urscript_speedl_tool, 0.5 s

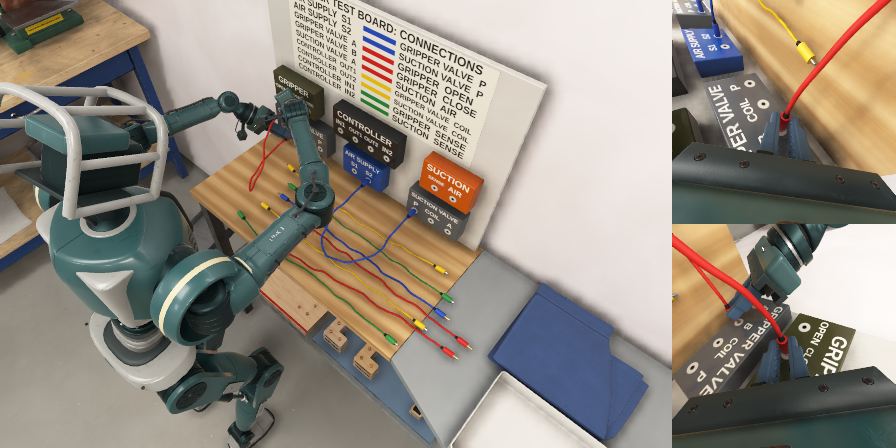R -150 900 1096, -18 56 81, -48 -77 43, 13. L -171 1029 1113, 82 57 -10, -48 76 44, 13. Base. Camera 1105, -1 81 59, 100 1 0

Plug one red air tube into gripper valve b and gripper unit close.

speedl(in_tool([-0.022, 0.000, 0.012, 0.00, 0.00, 0.00]), a=5) # right
rq_move(255) # right
speedl(in_tool([-0.022, -0.001, 0.014, 0.00, 0.00, 0.00]), a=5) # left
rq_move(255) # left
set_base([0.000, 0.000, 0.000])
